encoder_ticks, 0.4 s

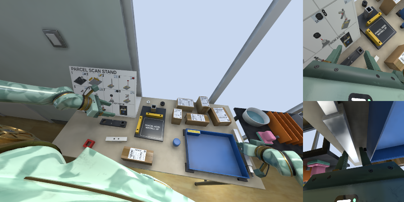R joints 28 63 -53 102 -152 44 -160, 485 -353 16, 56 14 -82, -24 97 0, 35. L joints 22 104 -59 131 -118 14 1, 346 364 139, 50 -36 -79, -63 -78 -4, 68. Torso joints 360. Base. Head 22 49. Camera 130 30 593, 60 25 -76, 38 -92 0
2367,2770,1448,3204,318,2553,232,35,2303,3236,1382,3538,702,2208,2057,68,360,0,0,2048,2303,2611

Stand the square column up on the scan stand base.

2369,2770,1448,3204,319,2554,231,0,2303,3236,1382,3538,702,2208,2057,68,360,0,0,2048,2302,2610
